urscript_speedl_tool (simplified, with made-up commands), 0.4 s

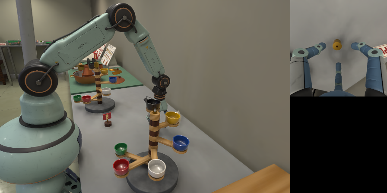R 85 523 829, 0 100 1, 92 0 40, 74, tips 0 -45 147, 39 22 146, -39 22 146. Base. Camera 595, 1 40 92, 100 -2 0

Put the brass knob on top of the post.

speedl(in_tool([-0.006, -0.008, 0.057, 0.00, 0.00, 0.00]), a=5)
rq_move(167)
set_thumb([0.000, 0.035, 0.000])
set_index([-0.029, -0.018, 0.000])
set_middle([0.026, -0.013, 0.000])
set_base([0.000, 0.000, 0.000])
